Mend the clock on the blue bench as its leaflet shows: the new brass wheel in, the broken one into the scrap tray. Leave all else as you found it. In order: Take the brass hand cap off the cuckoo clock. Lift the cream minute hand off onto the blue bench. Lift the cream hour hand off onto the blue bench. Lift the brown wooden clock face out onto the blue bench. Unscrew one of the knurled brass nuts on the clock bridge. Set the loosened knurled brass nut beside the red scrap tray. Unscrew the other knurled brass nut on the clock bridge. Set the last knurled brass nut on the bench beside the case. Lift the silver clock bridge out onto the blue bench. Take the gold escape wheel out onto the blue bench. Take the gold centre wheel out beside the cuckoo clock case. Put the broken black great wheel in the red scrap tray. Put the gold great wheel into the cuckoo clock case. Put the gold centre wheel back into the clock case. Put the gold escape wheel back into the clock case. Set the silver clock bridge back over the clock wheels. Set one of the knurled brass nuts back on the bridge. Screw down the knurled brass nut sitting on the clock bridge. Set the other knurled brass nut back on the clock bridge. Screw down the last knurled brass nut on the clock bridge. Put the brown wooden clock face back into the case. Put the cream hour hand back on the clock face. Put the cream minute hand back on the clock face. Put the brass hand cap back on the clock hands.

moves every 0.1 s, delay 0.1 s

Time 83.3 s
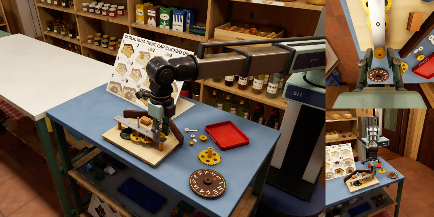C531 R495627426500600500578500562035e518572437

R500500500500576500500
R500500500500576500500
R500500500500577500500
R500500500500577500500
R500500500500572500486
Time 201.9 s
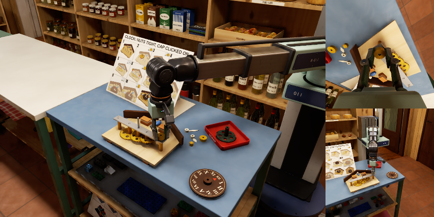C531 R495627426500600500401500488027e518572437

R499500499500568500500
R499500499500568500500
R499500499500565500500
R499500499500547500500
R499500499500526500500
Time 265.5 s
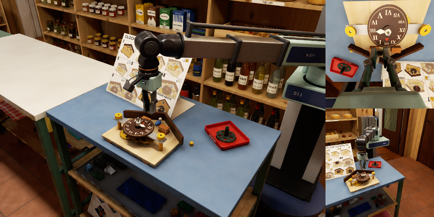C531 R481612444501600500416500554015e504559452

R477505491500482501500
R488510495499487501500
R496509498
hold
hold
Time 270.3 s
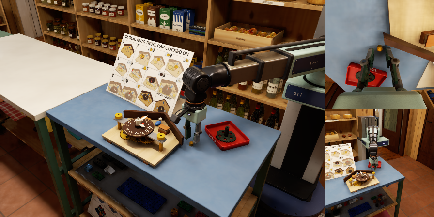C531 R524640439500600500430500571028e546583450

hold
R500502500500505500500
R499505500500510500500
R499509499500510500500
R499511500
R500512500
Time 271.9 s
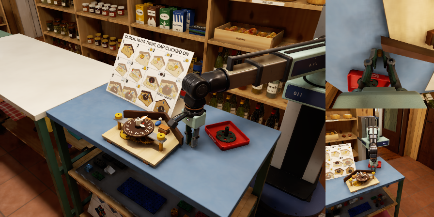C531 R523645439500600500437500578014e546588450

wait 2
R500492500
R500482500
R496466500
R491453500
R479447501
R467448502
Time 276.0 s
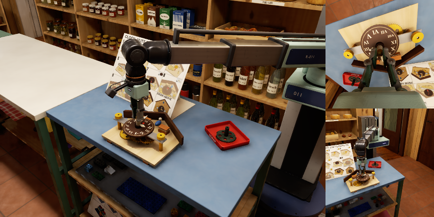C531 R475618442500600500437500578014e499564450

R500500500
hold
hold
hold
R500500500500500500514
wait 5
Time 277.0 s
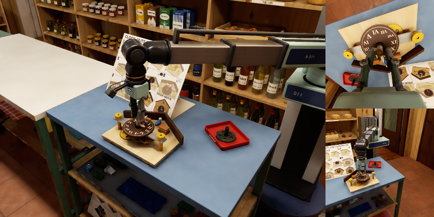C531 R475618442500600500437500578028e499564450

R500496500
R500487500
R500474500500500500532
R500458500
R500445500
R501436500
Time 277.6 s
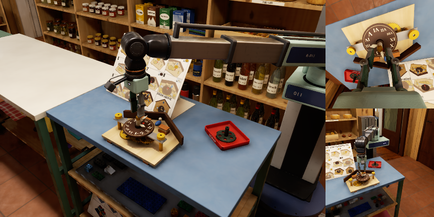C531 R475611442500600500437500578033e498558450

R501437500
R500446500
R500460500
R500477500
hold
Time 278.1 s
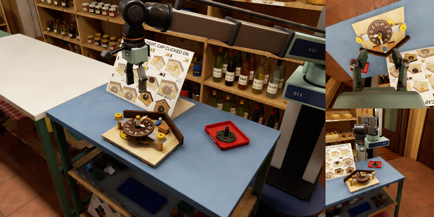C531 R475586442500600500437500578060e498535450

hold
hold
hold
hold
hold
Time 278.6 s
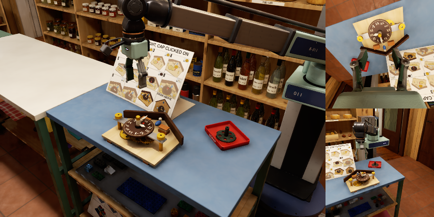C531 R475585442500600500437500578060e498534450

hold
hold
hold
hold
hold
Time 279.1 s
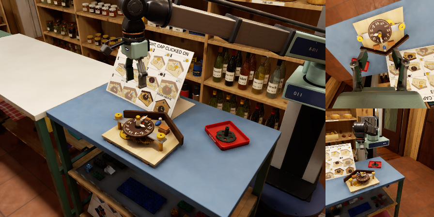C531 R475585442500600500437500578060e498534450

done
